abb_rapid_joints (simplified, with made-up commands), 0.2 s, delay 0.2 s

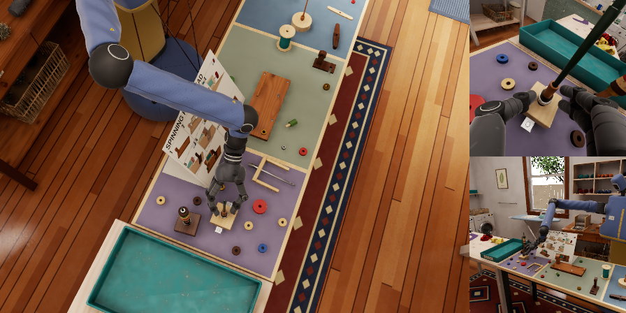R joints 104 36 -132 82 -75 -34 -90, 958 -564 77, 38 -69 -62, -71 -65 28, 41, tips 0 -32 177, 15 31 178, -15 31 178. Torso joints 644. Base. Camera 1157 -827 1430, -20 30 -93, 78 63 3
MoveAbsJ [103.9,35.7,-131.7,81.9,-74.7,-34.1,-90.4], v10, fine, tool0;
g_MoveTo 40.7;
Set_thumb [0.0,-32.0,176.6];
Set_index [15.2,31.5,178.2];
Set_middle [-15.2,30.9,178.0];
Set_torso [644.3];
Set_base [0.0,0.0,0.0];

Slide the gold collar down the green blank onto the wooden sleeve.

MoveAbsJ [104.8,33.9,-131.5,85.4,-78.7,-33.4,-84.9], v150, fine, tool0;
Set_thumb [0.0,-32.0,177.0];
Set_index [15.2,30.9,178.2];
Set_middle [-15.2,31.5,178.2];
Set_torso [645.3];
